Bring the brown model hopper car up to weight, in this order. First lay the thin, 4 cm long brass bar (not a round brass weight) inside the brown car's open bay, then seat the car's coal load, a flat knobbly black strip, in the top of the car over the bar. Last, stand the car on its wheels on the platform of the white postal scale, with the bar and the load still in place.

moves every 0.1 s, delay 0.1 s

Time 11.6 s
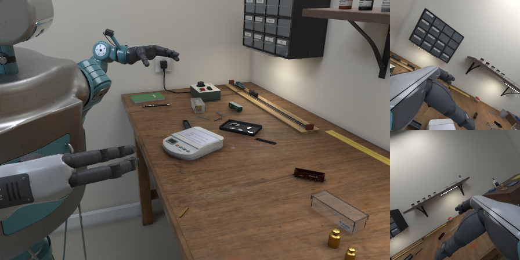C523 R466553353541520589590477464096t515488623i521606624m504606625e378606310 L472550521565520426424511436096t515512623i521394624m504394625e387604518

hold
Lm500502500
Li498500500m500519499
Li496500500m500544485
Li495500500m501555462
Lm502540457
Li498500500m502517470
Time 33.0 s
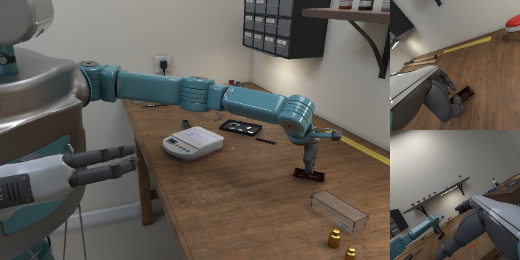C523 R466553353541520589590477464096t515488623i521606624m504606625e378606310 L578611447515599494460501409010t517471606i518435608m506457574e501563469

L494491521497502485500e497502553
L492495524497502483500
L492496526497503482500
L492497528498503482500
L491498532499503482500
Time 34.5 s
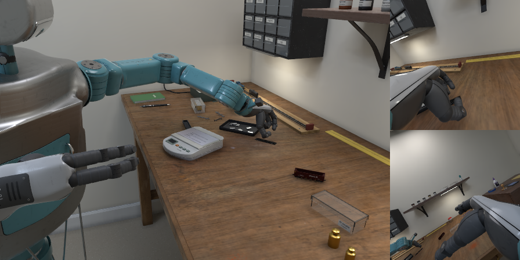C523 R466553353541520589590477464096t515488623i521606624m504606625e378606310 L563609502541590484445511417015t517474606i517432608m506457574e472559534

L496507513498501508500
L498507508498501505500
hold
hold
hold
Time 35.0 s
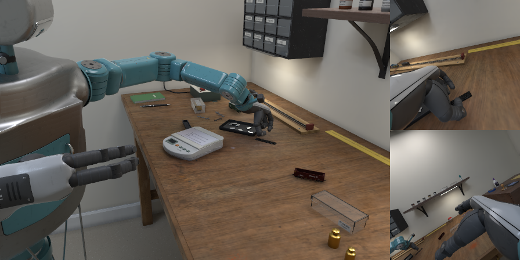C523 R466553353541520589590477464096t515488623i521606624m504606625e378606310 L560612508528594480442500419015t517474606i517432608m506457574e470558535

L500500500
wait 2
L500506501
L501512502
L501515502
L501514501
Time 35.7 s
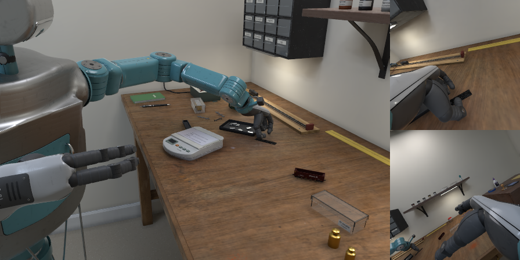C523 R466553353541520589590477464096t515488623i521606624m504606625e378606310 L561615508528594480442500419015t517474606i517432608m506457574e470559535

L500511501
L500508500
L500506500
L500504500
L500502500
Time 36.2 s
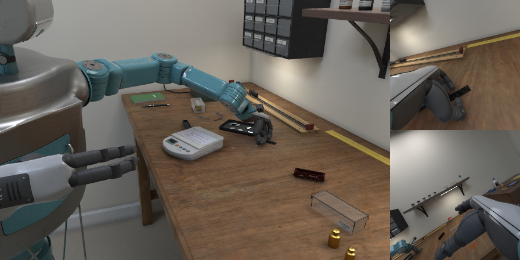C523 R466553353541520589590477464096t515488623i521606624m504606625e378606310 L561620509528594480442500419015t517475606i517432608m506457574e471560535

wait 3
L500501500t500498501i500502501
L500500500t500495500i500505500
hold
Li501505500
Lt500498500i501505500
Li501505500
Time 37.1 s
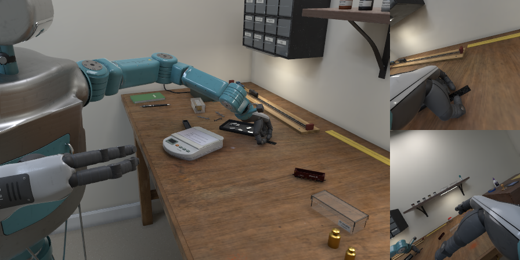C523 R466553353541520589590477464096t515488623i521606624m504606625e378606310 L561620509528594480442500419008t518470606i518437608m506457574e471560535

Lt500498500i500505500
Lt500497500i500505500
Lt500500499i500501499
Lt500498499i500503498m500500498
Lt501497498i501503497m500500497
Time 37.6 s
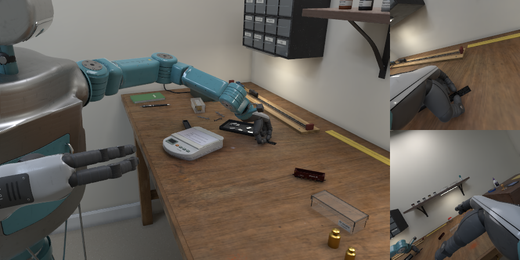C523 R466553353541520589590477464096t515488623i521606624m504606625e378606310 L561620509528594480442500419005t518469606i518441608m506457574e471560535

Lt500496498i501504498m500500497
Lt500497498m500500497
Lt499499499i500504499m500500497
Lm500500497
hold
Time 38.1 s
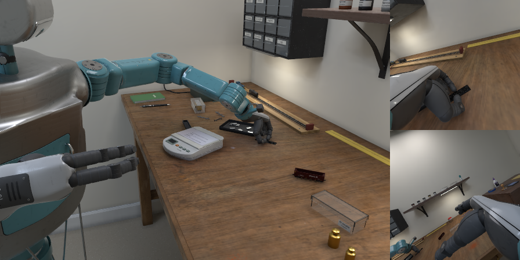C523 R466553353541520589590477464096t515488623i521606624m504606625e378606310 L561620509528594480442500419004t518468607i518441608m506457569e471560535

L500498500
L500494500
L500491500
L500490499
L500490499
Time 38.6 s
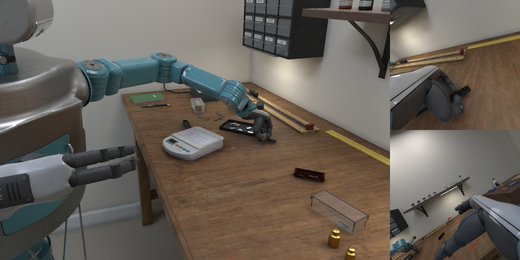C523 R466553353541520589590477464096t515488623i521606624m504606625e378606310 L561618509528594480442500419004t518468607i518441609m506457568e471559535

L500491500
L500494501
hold
hold
hold
L501495496501500497500
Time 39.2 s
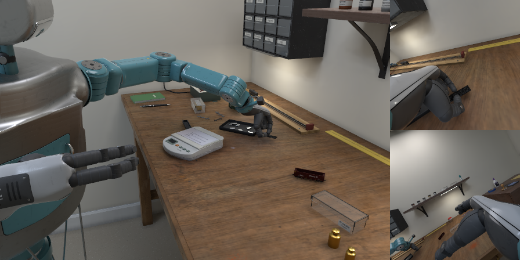C523 R466553353541520589590477464096t515488623i521606624m504606625e378606310 L561614509528594480442500419004t518468607i518441609m506457568e470559535

L503490491501499494500
L504489485501498490500
L505491479502498486500
L506492473501498483500
L508493469500498481500e513505489
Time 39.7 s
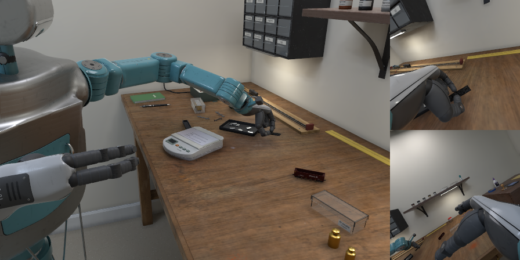C523 R466553353541520589590477464096t515488623i521606624m504606625e378606310 L563610503541589483444510418004t518468607i518441609m506457568e471559534

L509494465499497481500
L511494460497497482500
L512495454495496488500
L514495450494496494500
L514496448495496503500
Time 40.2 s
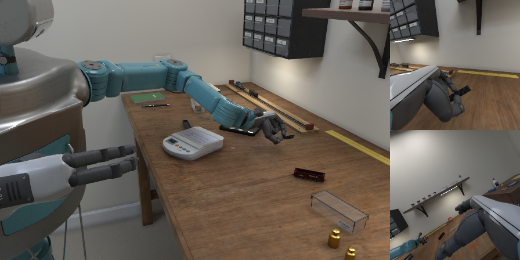C523 R466553353541520589590477464096t515488623i521606624m504606625e378606310 L569605483568572484455523414004t518468607i518441609m506457568e481564525

L513497451496496510500
L512497457497497515500e524497456
L510498464499497518500
L508498469500497518500
L507500473501498517500i501504497
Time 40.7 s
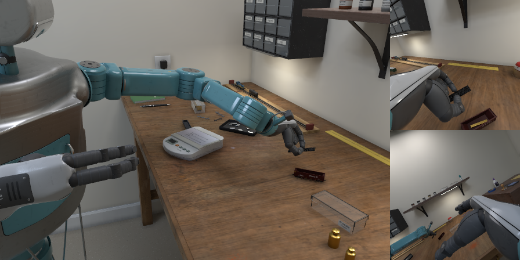C523 R466553353541520589590477464096t515488623i521606624m504606625e378606310 L576604459555582483458509410004t518468607i518441609m506457568e496566502

L506501479502499514500t499498499i501505497m500499499
L504500483502499511500m500499498
L502501489501499508500t499497498
L502502493501499505500t500498498i501504498
L501502497i501503498
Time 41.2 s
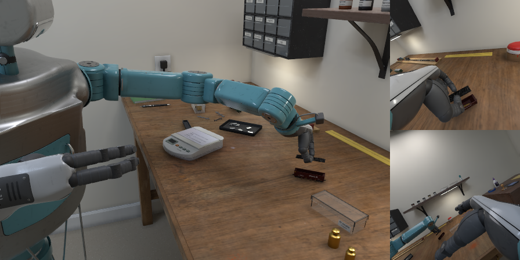C523 R466553353541520589590477464096t515488623i521606624m504606625e378606310 L578605448533593486459500409005t517468607i518441608m506456566e501563483

Lt500499498m500500501
hold
Lm500500502
hold
hold
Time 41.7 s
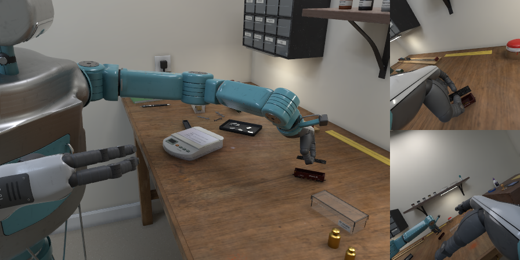C523 R466553353541520589590477464096t515488623i521606624m504606625e378606310 L579605447532594487460500408005t517468606i519441608m506456567e501563481

L500500500
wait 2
L500504499500499500500
L499508498500498500500
L499512498500497500500
L499514498
L500512498500499500500
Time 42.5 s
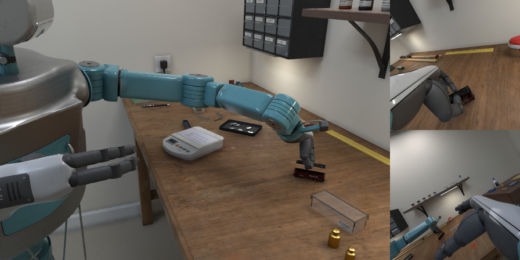C523 R466553353541520589590477464096t515488623i521606624m504606625e378606310 L578609447532594488463500407005t517468606i519441608m506456568e501565480

L500509500500499500500
L500506500
L500504500
L500502500
L500502500
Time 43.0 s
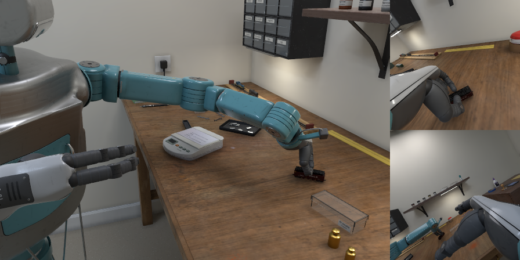C523 R466553353541520589590477464096t515488623i521606624m504606625e378606310 L578613446532594488464500407005t517468606i519441608m506456568e501567479

hold
hold
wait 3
L499500501
hold
hold
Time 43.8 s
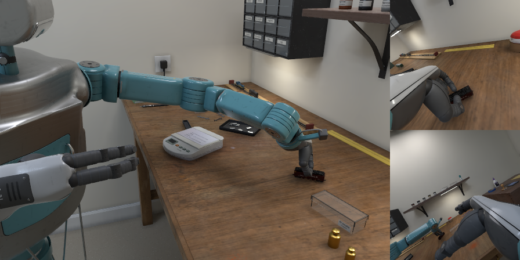C523 R466553353541520589590477464096t515488623i521606624m504606625e378606310 L578614446532594488464500407005t517468606i519441608m506456568e500567479

hold
L501501500
hold
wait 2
L500500499
hold
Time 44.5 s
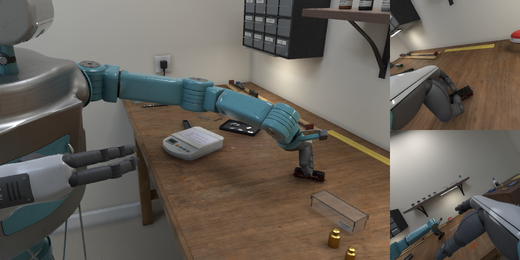C523 R466553353541520589590477464096t515488623i521606624m504606625e378606310 L578614446532594488464500407005t517468606i519441608m506456568e500567479

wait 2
Lt500499499i500502499
Lt501500500i500501500
Lt500501500i500499500
Lt500502500i500498500
Lt499503500i500497500
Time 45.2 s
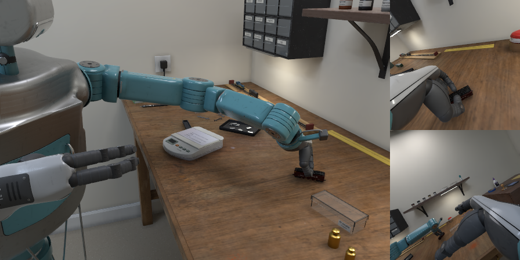C523 R466553353541520589590477464096t515488623i521606624m504606625e378606310 L578614446532594488464500407005t518469606i519441608m506456568e500567478

Li499495500m500501503
Lt500501500m500501504
Lm500500504
Lm500500503
hold
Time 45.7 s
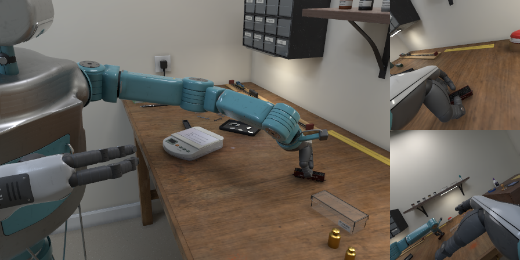C523 R466553353541520589590477464096t515488623i521606624m504606625e378606310 L578614446532594488464500407011t517471606i518435608m506456572e500567478

hold
L500496500500501500500t499505501i499495500m500500501
L500494500500503500500t499506501i499494500
L499496500500503500500
L500499501500502500500t500502499
L500500500
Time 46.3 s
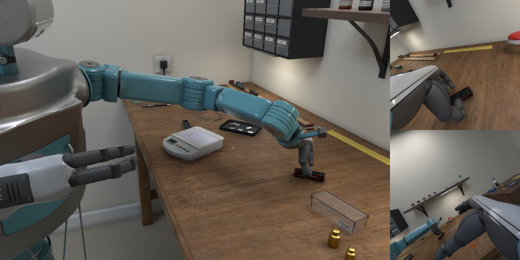C523 R466553353541520589590477464096t515488623i521606624m504606625e378606310 L578612446532594487461500408019t517477607i517430608m506457574e500567480

L500500500500501500500
hold
hold
hold
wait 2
L500503500500499500500e500497498
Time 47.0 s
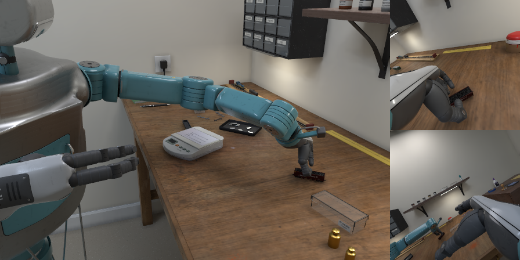C523 R466553353541520589590477464096t515488623i521606624m504606625e378606310 L578612446532594486460500408019t517477606i517429608m506457574e500567481

L500506500
L500507499500499500500
L499509499
L499507499
L500505500
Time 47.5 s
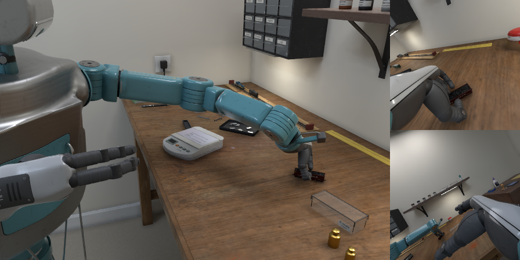C523 R466553353541520589590477464096t515488623i521606624m504606625e378606310 L578616446532594487461500408019t517477606i517429608m506457574e500567480

hold
hold
hold
Lt501495500i501506499
hold
Li501505500
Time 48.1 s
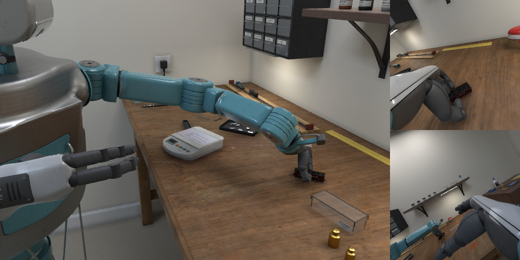C523 R466553353541520589590477464096t515488623i521606624m504606625e378606310 L578617446532594487461500408016t517475606i517432608m506457574e500568479

Lt500498500i500505500
Li500505500
Lt500498500i501505500
Lt500497500i500501500
Lt500499499i500501499
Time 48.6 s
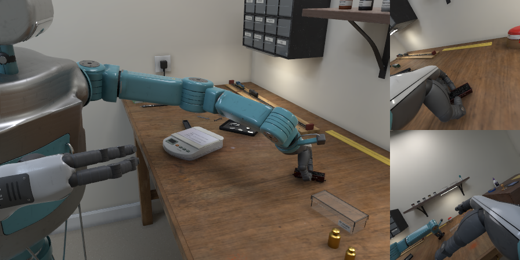C523 R466553353541520589590477464096t515488623i521606624m504606625e378606310 L578617446532594487461500408009t518472606i518439608m506457574e500568479

Lt500498499i500503498m500500497
Lt500498499i501504498
Lt500496499i501505498m500500497
Li501506498m500500497
Lm500500497
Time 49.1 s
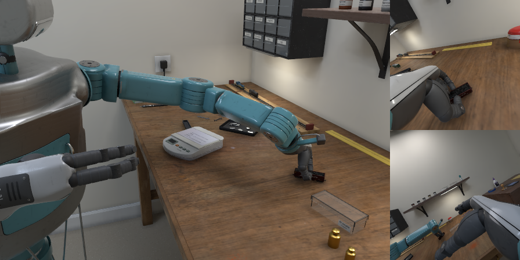C523 R466553353541520589590477464096t515488623i521606624m504606625e378606310 L578617446532594487461500408008t518470606i518438608m507457571e500568479

Lm500500497
Lm500500497
hold
Lm500500497
hold
L500499500
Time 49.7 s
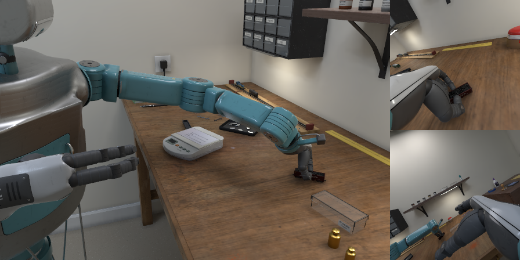C523 R466553353541520589590477464096t515488623i521606624m504606625e378606310 L578617446532594487461500408007t518469606i518438609m507456566e500568479

L500497500m500499498
L499492501
L496485503500501500500
L490480508500506500500
L482477514500511501500
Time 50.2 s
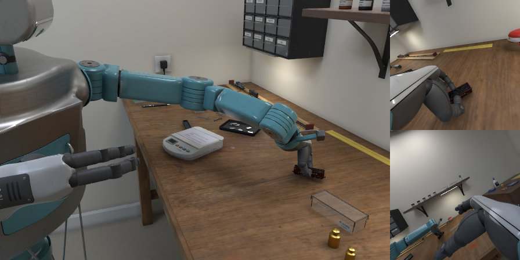C523 R466553353541520589590477464096t515488623i521606624m504606625e378606310 L577613447532594487461501408008t518469606i518438609m507455563e500566481

L476478520499515501500
L472482522499517500500
L470487523500518500500e481491553
L470490523500518501500
L470492523500518501500
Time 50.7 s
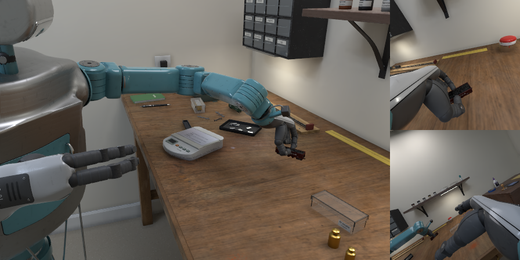C523 R466553353540520589590477464096t515488623i521606624m504606625e378606310 L564603456528594479438501422008t518469606i518438609m507455563e494562507

L470493523500518501500
L470494523500518501500
L470495523500518501500
L471496523500518501500
L471497523499518501500
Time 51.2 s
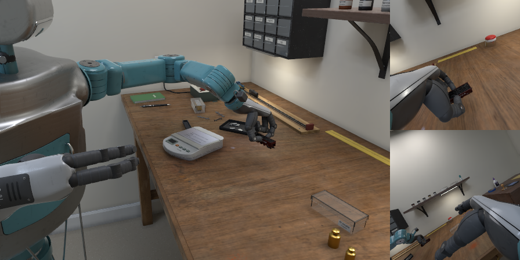C523 R466553353540520589590477464096t515488623i521606624m504606625e378606310 L547599468519594472416501446008t518469606i518438609m507455563e477558530

L470498523499518501500
L470498523500518501500
L471498523500518500500e455490521
L471499523499518500500e455493517
L471500523499518501500
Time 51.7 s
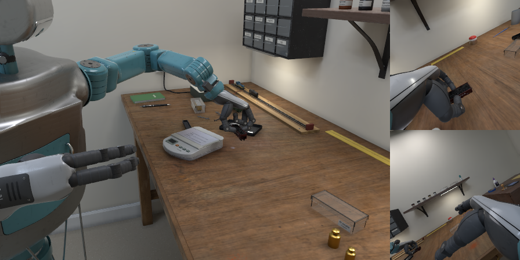C523 R466553353540520589590477464096t515488623i521606624m504606625e378606310 L531598480508594467403501477008t518469606i518438609m507455563e453552544

L471500523500518501500
L470503523500518501500
L471503522500518501500
L472502522500517500500e465501503
L473504521500516500500e470507501
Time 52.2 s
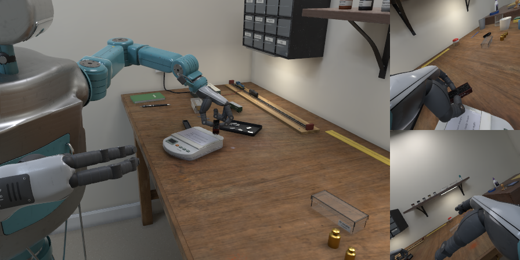C523 R466553353540520589590477464096t515488623i521606624m504606625e378606310 L514598491496594466401500510008t518469606i518438609m507455563e430547549

L476505518500515500500
L481506515500513501500
L486506511500510501500
L491507507500506500500
L495506504500503500500
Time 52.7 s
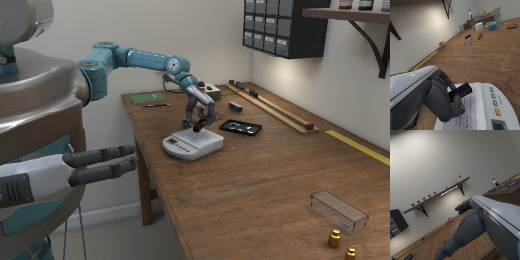C523 R466553353541520589590477464096t515488623i521606624m504606625e378606310 L502601500489594468406500534008t518469606i518438609m507455563e418551549

hold
hold
hold
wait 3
L499505500
L498510500
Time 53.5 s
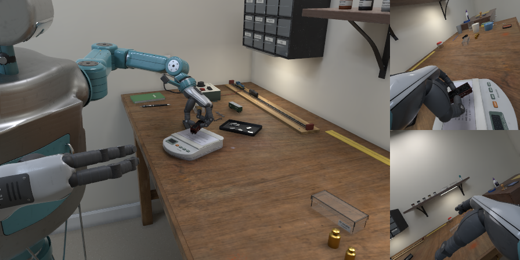C523 R466553353541520589590477464096t515488623i521606624m504606625e378606310 L501602501488594468407500537008t518469606i518438609m507455563e417552549

L499511501
L500509501t499499499i501507496
L500506500
L500504500
L500503500
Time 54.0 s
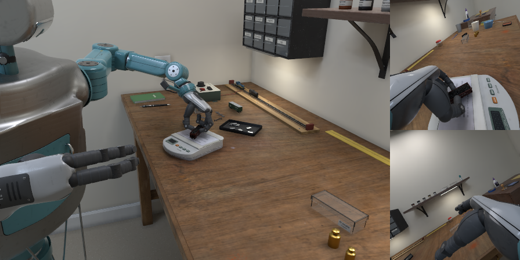C523 R466553353541520589590477464096t515488623i521606624m504606625e378606310 L501607501488594468407500536008t518470606i518438608m507455563e417552549

L500502500
hold
hold
L500501500
Lt500499500i501505498
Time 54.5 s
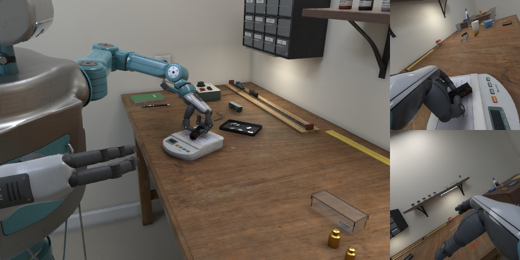C523 R466553353541520589590477464096t515488623i521606624m504606625e378606310 L501608501488594468407500537008t518470606i518438608m507455563e417552549

Li500501499
Lt500501500i500499500
Lt500502500i500498500
Lt500503501i500498500
Lt500503501i500498500
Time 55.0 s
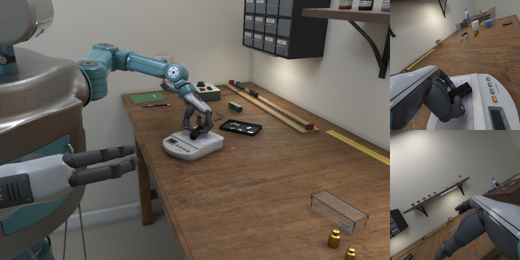C523 R466553353541520589590477464096t515488623i521606624m504606625e378606310 L500608501488594468407500537010t518471606i518437608m507455563e417552549

Lt499506500i499493500m500501502
Lt499507499i499492499m500501506
Lt499504499
Lm500500506
Lm500500506
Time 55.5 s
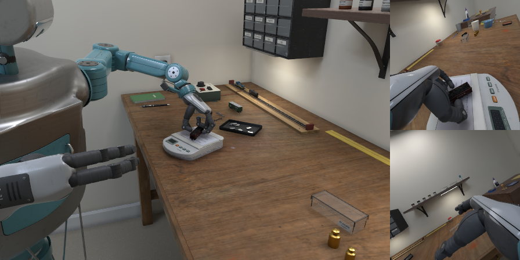C523 R466553353541520589590477464096t515488623i521606624m504606625e378606310 L500608501488594468407500537021t517479606i517428607m507457568e417552549

hold
hold
L500497500
L500492500t500503500i500497500
L499485500501500499500t499506501i499494500
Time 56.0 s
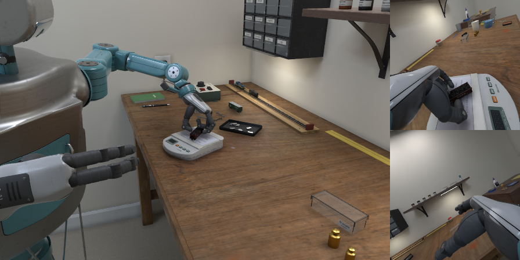C523 R466553353541520589590477464096t515488623i521606624m504606625e378606310 L501608501488594468407500537021t517478606i517428607m507457574e417552549

L499478500502500498500
L498467499504499494500e490496498
L497460498507499491500e485495498
L496461498509499489500
L496468498509499488500
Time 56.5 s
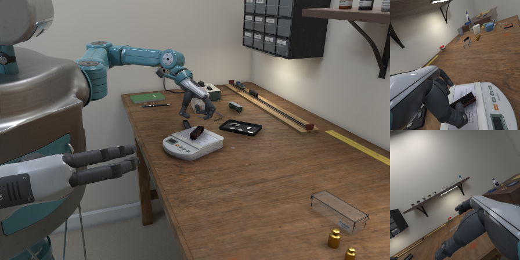C523 R466553353541520589590477464096t515488623i521606624m504606625e378606310 L500593501496597474407506536030t516484607i516422607m507457574e413550548

L497476498508499489500
L497482498506499492500
L498488498504499494500
L499493499503500496500
hold
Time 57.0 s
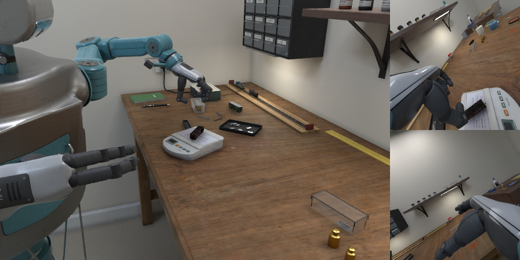C523 R466553353541520589590477464096t515488623i521606624m504606625e378606310 L499581501513598488408517535030t516484607i516422607m507457574e406547547

L500499500
hold
hold
hold
hold
